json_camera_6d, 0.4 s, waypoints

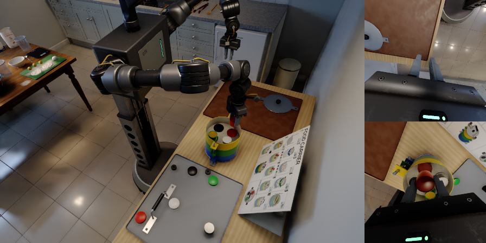R 256 -8 1027, 7 66 74, 28 70 -65, 43. L 285 -394 1289, 7 66 75, -83 -37 41, 22. Base. Camera 1013, -7 -66 -75
{"right": {"position": [0.256, -0.008, 1.027], "rotation": [0.958, -0.253, 0.138, 0.280, 0.703, -0.654], "gripper": 0.043}, "left": {"position": [0.285, -0.394, 1.289], "rotation": [-0.551, 0.651, -0.522, -0.831, -0.375, 0.411], "gripper": 0.022}, "base": [0.000, 0.000, 0.000]}

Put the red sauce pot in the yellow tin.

{"right": {"position": [0.261, 0.033, 1.073], "rotation": [0.958, -0.253, 0.137, 0.280, 0.703, -0.654], "gripper": 0.033}, "left": {"position": [0.285, -0.394, 1.289], "rotation": [-0.551, 0.651, -0.522, -0.831, -0.375, 0.410], "gripper": 0.022}, "base": [0.000, 0.000, 0.000]}
